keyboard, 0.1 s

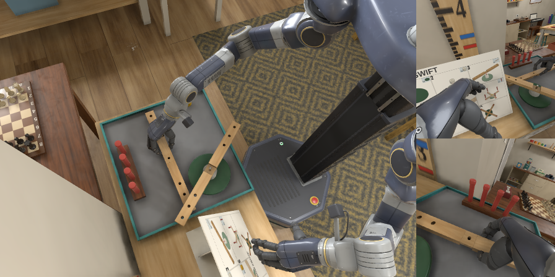R -115 955 367, 14 94 -31, -92 0 -39, 26, tips 15 27 124, 24 67 125, 8 68 125, -10 42 56, -22 41 51. L 208 775 60, -19 88 43, 91 0 41, 96, tips 15 12 123, 21 -106 124, 4 -106 125, -13 -107 122, -28 -104 102. Base. Camera 985, 4 92 39, 100 -4 0

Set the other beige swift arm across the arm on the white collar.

R> a2 r2 w2 k1 e2 x15
